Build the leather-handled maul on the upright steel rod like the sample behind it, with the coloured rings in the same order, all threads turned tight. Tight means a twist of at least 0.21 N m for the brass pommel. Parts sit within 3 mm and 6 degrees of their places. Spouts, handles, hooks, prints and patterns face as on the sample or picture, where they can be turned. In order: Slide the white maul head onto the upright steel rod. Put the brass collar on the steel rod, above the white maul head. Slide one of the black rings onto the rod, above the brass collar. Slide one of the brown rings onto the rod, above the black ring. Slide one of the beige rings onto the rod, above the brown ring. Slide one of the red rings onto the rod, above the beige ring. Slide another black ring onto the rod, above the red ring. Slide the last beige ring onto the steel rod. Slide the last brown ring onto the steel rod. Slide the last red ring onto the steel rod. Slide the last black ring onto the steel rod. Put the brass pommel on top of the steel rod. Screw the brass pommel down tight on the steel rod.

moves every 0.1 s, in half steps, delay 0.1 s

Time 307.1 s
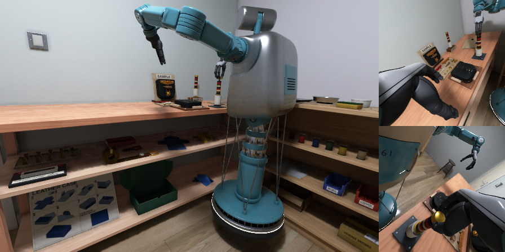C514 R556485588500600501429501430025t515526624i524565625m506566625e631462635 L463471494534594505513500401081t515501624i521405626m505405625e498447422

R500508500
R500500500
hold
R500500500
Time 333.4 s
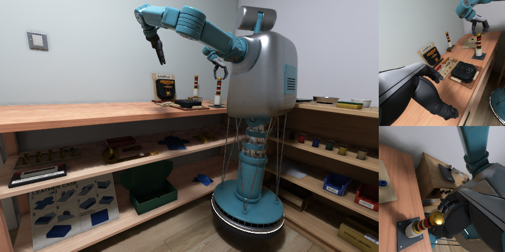C514 R556486588499600500599501485043t515518624i524576625m506575625e594433617 L463471493534594505513500401081t515501624i521405626m505405625e498447422

R499502502500454500500
hold
hold
R500500500500500500500
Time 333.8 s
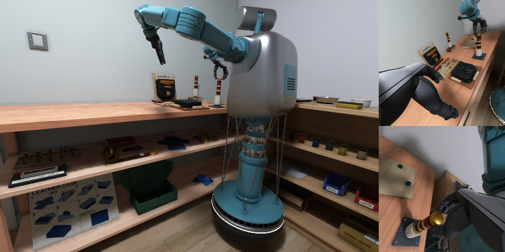C514 R556486588500600500598500521043t515518624i524576625m506575625e592428614 L463471493534594505513500401081t515501624i521405626m505405625e498447422

hold
R497502501
R495504502
R496504503
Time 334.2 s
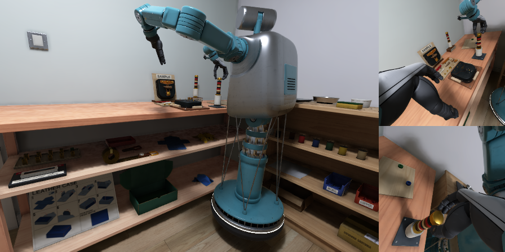C514 R556486588500600500598500521043t515518624i524576625m506575625e591428614 L463471493534594505513500401081t515501624i521405626m505405625e498447422

Re499496497
hold
hold
hold
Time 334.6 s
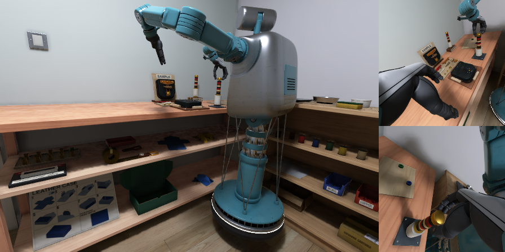C514 R556487588500600500598500521043t515518624i524576625m506575625e591428613 L463471493534594505513500401081t515501624i521405626m505405625e498447422

hold
hold
R500502500
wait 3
Rt500504500i500496500m500495500
Rt500505500i500495500
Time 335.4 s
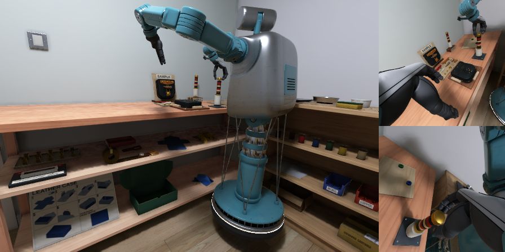C514 R556487588500600500598500521043t515518624i524576625m506575625e591428613 L463471493534594505513500401081t515501624i521405626m505405625e498447422

Ri500495500m500495500
Rt500504500i500495500m500495500
Ri500495500m500495500
Rt500503500i500495500m500499500
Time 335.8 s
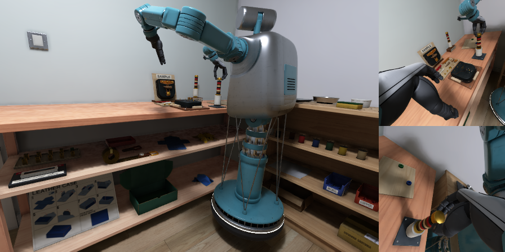C514 R556487588500600500598500521031t515523624i524569625m506569626e591428613 L463471494534594505513500401081t515501624i521405626m505405625e498447422

Rt500499500i500499500m500499500
Rt501508498i499497499m500496498
Rt502517496i499492498m500491497
Rt502518496i499492498m500491497
R500500500500510500500t501517496i499491498m500490497
R500500500500532500500t501517495i499490497m500489496
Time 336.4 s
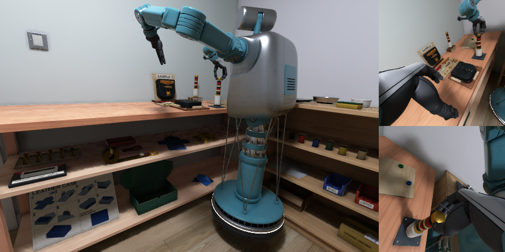C514 R556487588500600500598500521027t515526624i524567625m506567625e591428613 L463471494534594505513500401081t515501624i521405626m505405625e498447422

R500500500500556500500t501518495e511498509
R500500500499578502500m499489496
R498500499499592502500t502519494e532502525
R499500502500598500500t502520494
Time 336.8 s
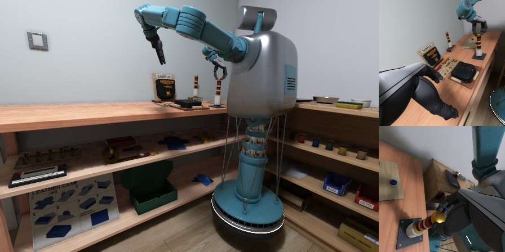C514 R556487588499600500598501482026t515526624i524566625m507567625e594428616 L463471493534594505513500401081t515501624i521405626m505405625e498447422

R499500502500598500500t502522493i498490497m500488495e551496531
R500500500500598500500t502524493i498489497m500487495
R500500500500598500500e568520543
R500500500500596500500e578528544
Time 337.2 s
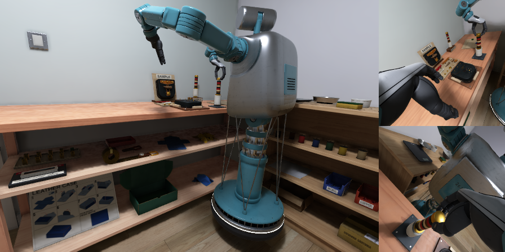C514 R555487588499600501561501421026t515526624i524566625m507567625e604428622 L463471493534594505513500401081t515501624i521405626m505405625e498447422

R499500502499596502500
R500500500500598500500e585490520
R500500500500598500500
R500500500499598502500e582464498
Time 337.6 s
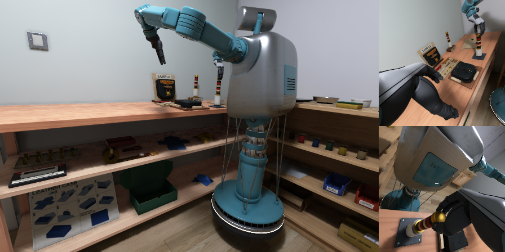C514 R555487588500600501493501400026t515526624i524566625m507567625e621431629 L463471494534594505513500401081t515501624i521405626m505405625e498447422

R497500501499598502500
R497500501498598499500e556432470
R500500500498594499500
R500500500499580502500e520422449
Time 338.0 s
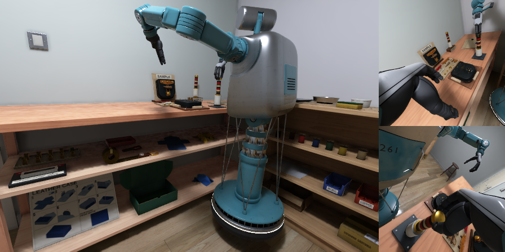C514 R555487588500600501428501431026t515526624i524566625m507567625e636420626 L463471494534594505513500401081t515501624i521405626m505405625e498447422

R498500499499558502500e507442458
R497500501497528501500
R499500502500508500500
R499500502500502500500
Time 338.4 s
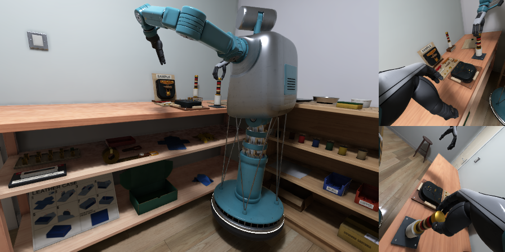C514 R555487588500600500406500467026t515526624i524566625m507567625e639408618 L463471493534594505513500401081t515501624i521405626m505405625e498447422

hold
Rt502518495i498491498m499490497
R500500500500504500500t501506499i499497499m500496499
R500500500500506500500t500499500i500501500m500501500e499498497
